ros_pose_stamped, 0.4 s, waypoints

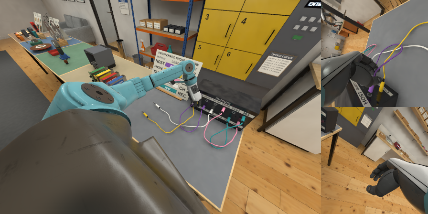R 428 -403 1123, 0 0 -100, 100 0 0, 24, tips 15 27 124, 23 66 125, 7 67 125. L 516 320 978, 33 10 -94, 15 98 15, 14, tips 15 -33 125, 24 -61 126, 6 -61 126. Base. Head 55 48. Camera 87 64 1449, 39 54 -75, 82 -58 0
right_pose: {position: {x: 0.4282, y: -0.4026, z: 1.1232}, orientation: {x: -0.706, y: -0.708, z: -0.001, w: 0.001}}
right_gripper: {position: 0.0244}
right_thumb: {thumb_x: 0.0150, thumb_y: 0.0271, thumb_z: 0.1240}
right_index: {index_x: 0.0235, index_y: 0.0661, index_z: 0.1252}
right_middle: {middle_x: 0.0067, middle_y: 0.0669, middle_z: 0.1251}
left_pose: {position: {x: 0.5155, y: 0.3199, z: 0.9784}, orientation: {x: 0.085, y: 0.981, z: 0.065, w: 0.160}}
left_gripper: {position: 0.0136}
left_thumb: {thumb_x: 0.0149, thumb_y: -0.0325, thumb_z: 0.1248}
left_index: {index_x: 0.0242, index_y: -0.0613, index_z: 0.1255}
left_middle: {middle_x: 0.0065, middle_y: -0.0608, middle_z: 0.1256}
base: {forward: 0.0000, left: 0.0000, turn_left: 0.000}
head: {pan: 0.954, tilt: 0.842}

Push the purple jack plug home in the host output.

right_pose: {position: {x: 0.4278, y: -0.4024, z: 1.1235}, orientation: {x: -0.705, y: -0.709, z: 0.000, w: 0.002}}
right_gripper: {position: 0.0247}
right_thumb: {thumb_x: 0.0150, thumb_y: 0.0272, thumb_z: 0.1240}
right_index: {index_x: 0.0235, index_y: 0.0664, index_z: 0.1249}
right_middle: {middle_x: 0.0066, middle_y: 0.0668, middle_z: 0.1251}
left_pose: {position: {x: 0.5157, y: 0.3199, z: 0.9787}, orientation: {x: 0.085, y: 0.982, z: 0.063, w: 0.160}}
left_gripper: {position: 0.0000}
left_thumb: {thumb_x: 0.0150, thumb_y: -0.0426, thumb_z: 0.1239}
left_index: {index_x: 0.0242, index_y: -0.0516, index_z: 0.1249}
left_middle: {middle_x: 0.0065, middle_y: -0.0551, middle_z: 0.1249}
head: {pan: 0.952, tilt: 0.842}
